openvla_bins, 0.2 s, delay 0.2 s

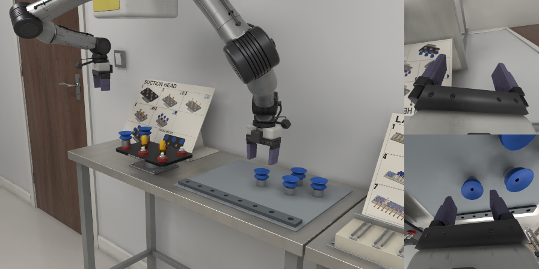R 188 72 1249, -1 96 26, 74 18 -65, 68. L -439 -212 1751, -1 97 26, -50 -23 83, 94. Base. Camera 489, 1 -97 -26

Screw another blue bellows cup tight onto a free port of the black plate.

127 144 132 128 128 128 185 128 128 128 128 128 128 255 128 128 128
